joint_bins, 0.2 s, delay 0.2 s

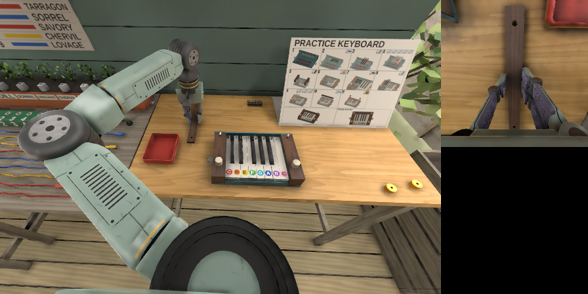R joints -61 98 87 94 82 93 147, 747 128 22, 0 0 -100, 0 100 0, 27. Torso joints 573. Base. Camera 231 3 496, 62 2 -78, 4 -100 0

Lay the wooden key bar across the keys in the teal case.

128 134 122 128 122 133 121 0 128 128 128 128
